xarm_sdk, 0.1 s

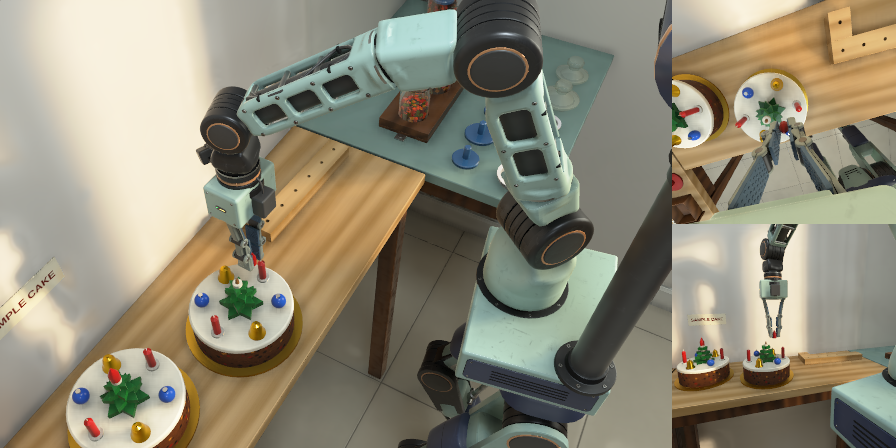R 463 116 178, 0 0 -100, -22 -97 0, 15. Camera 130 708 1018, 20 -63 -75, -95 -31 1
arm.set_servo_cartesian([462.9, 116.5, 178.0, -179.9, -0.1, -12.9])
arm.set_gripper_position(91)

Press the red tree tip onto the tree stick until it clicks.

arm.set_servo_cartesian([474.8, 138.9, 175.6, -179.6, -0.2, -12.9])
arm.set_gripper_position(2)
